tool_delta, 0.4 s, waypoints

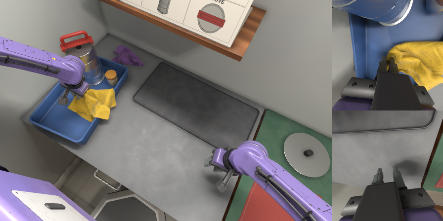R 194 711 141, -24 97 10, 89 26 -37, 30. L -349 728 435, -26 96 12, 88 28 -39, 10. Base. Camera 798, 4 89 45, 100 -4 0

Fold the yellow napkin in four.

R500500500 L501490527495500500497 B500500500
